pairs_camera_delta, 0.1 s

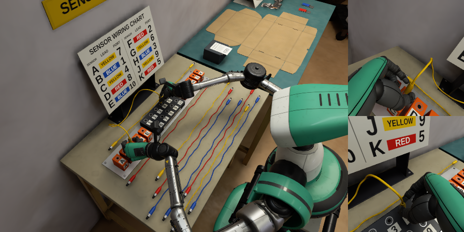R -63 -89 1188, -52 54 66, -2 -78 63, 2, tips 15 33 125, 16 58 126, 7 43 74, -10 40 66, -21 39 59. L -184 104 1023, -32 -20 93, 93 -27 26, 11, tips 15 -28 125, 15 -65 126, 7 -43 74, -10 -40 66, -21 -39 59. Base. Camera 1805, 2 -63 -78

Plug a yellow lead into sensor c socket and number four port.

R: position x=+0 y=+3 z=+2 rotation rx=+0.0 ry=+0.1 rz=-0.1 grip=-2 thumb thumb_x=+1 thumb_y=+12 thumb_z=-5 index index_x=+2 index_y=-13 index_z=-6 middle middle_x=+0 middle_y=+0 middle_z=-2 ring ring_x=+0 ring_y=+0 ring_z=-2 little little_x=+0 little_y=+0 little_z=-1 | L: position x=+0 y=+0 z=+0 rotation rx=+0.0 ry=+0.1 rz=-0.1 grip=+1 thumb thumb_x=+0 thumb_y=+0 thumb_z=+0 index index_x=+0 index_y=+0 index_z=+0 middle middle_x=+0 middle_y=+0 middle_z=+0 ring ring_x=+0 ring_y=+0 ring_z=+0 little little_x=+0 little_y=+0 little_z=+0
